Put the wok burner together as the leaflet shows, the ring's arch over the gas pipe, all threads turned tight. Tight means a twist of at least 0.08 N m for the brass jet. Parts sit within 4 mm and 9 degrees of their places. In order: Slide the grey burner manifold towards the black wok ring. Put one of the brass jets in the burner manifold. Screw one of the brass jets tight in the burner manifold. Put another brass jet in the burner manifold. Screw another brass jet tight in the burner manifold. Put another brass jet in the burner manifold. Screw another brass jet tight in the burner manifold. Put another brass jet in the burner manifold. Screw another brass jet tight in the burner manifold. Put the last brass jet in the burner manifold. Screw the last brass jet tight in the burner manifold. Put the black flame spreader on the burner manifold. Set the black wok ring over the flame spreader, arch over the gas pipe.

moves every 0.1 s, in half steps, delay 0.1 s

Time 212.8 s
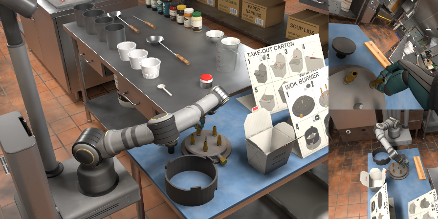C533 R522737576502600496451505587007t512529604i520550605m505547605e488679496

R500502500482664500500
R500504498486664503500t503511496
R502502498491660506500
R501500496493656506500e418430597
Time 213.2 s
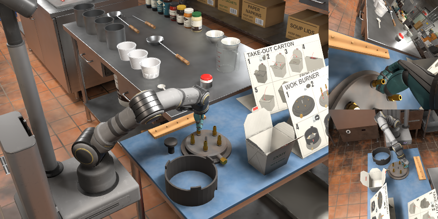C533 R522738576495599485533516593007t510528604i520549605m505547605e475657500

R499500496495656507500e451466576
R499500496495658507500e488498552
R500502498496662509500e521522532
R500502498498664509500t504511497e549546520
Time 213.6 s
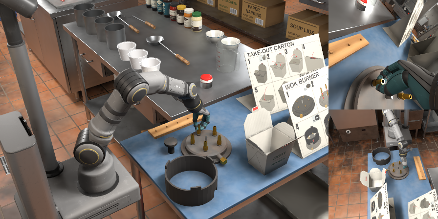C533 R522738575480598492590521539008t511529604i520550605m505548605e466649512

R498502498500666508500e570566512
R498502498502666508500e581584505
R498502498504666507500e579590508
R496502499506666507500
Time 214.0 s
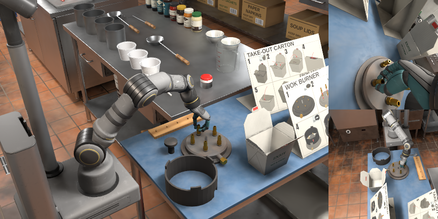C533 R522738575477597512587526458008t512528604i520550605m505548605e474656514

R496502501508666507500
R496502501509664504500
R497502503509644502500
R498502502506620501500
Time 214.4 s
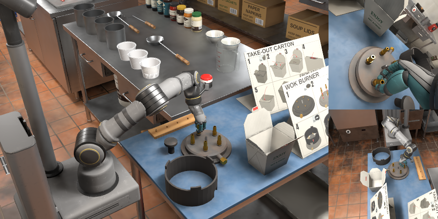C533 R522738575493595530524530408008t512528605i520550605m505548605e481666517

R498504502506596501500t502510497i499496499m500496499e491498526
R500502502504568501500t501504499i500498500m500498500e480484529
R503500503504542501500t499500500i500501500m500501500
R505500503502522500500t499499500m500502501e484486520
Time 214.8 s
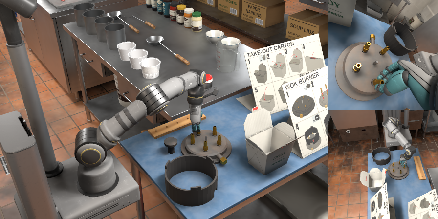C533 R521738575511594531470533410009t513527605i520550605m505547604e481667521

Rt500499500i500502500m500503501
Rt500498500i500502500m500504501
Rt500496500i500505500m500507501
Rt500495500i500507500m501510501
